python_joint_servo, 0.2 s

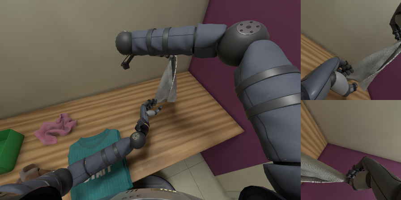R joints 103 0 -106 75 46 -114 43, 614 -91 462, -1 -88 -47, 100 -3 4, 0, tips 16 39 125, 21 53 126, 5 51 126, -12 46 122, -28 49 109. L joints 13 21 -61 105 124 46 -15, 507 -39 231, 59 -80 -13, -80 -60 0, 30, tips 14 -24 124, 21 -69 125, 4 -70 125, -12 -70 122, -28 -72 109. Torso joints 846. Base. Head 0 52. Camera 126 0 752, 62 0 -78, 0 -100 0
right.servo_j([1.803, 0.000, -1.847, 1.302, 0.807, -1.995, 0.749])
right.gripper.move(0.000)
right.move_thumb(0.016, 0.039, 0.125)
right.move_index(0.021, 0.053, 0.126)
right.move_middle(0.005, 0.051, 0.126)
right.move_ring(-0.012, 0.046, 0.122)
right.move_little(-0.028, 0.049, 0.109)
left.servo_j([0.235, 0.359, -1.057, 1.834, 2.160, 0.811, -0.266])
left.gripper.move(0.030)
left.move_thumb(0.014, -0.024, 0.124)
left.move_index(0.021, -0.069, 0.125)
left.move_middle(0.004, -0.070, 0.125)
left.move_ring(-0.012, -0.070, 0.122)
left.move_little(-0.028, -0.072, 0.109)
torso.move(0.846)
base.move(0.000, 0.000, 0.000)
head.move(-0.001, 0.901)

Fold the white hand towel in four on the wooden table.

right.servo_j([1.803, -0.001, -1.847, 1.300, 0.807, -1.995, 0.748])
right.move_thumb(0.021, 0.079, 0.101)
right.move_index(0.019, 0.028, 0.114)
right.move_middle(0.005, 0.039, 0.119)
left.servo_j([0.239, 0.258, -1.066, 1.768, 2.123, 0.865, -0.284])
left.move_thumb(0.015, -0.024, 0.124)
left.move_index(0.021, -0.070, 0.125)
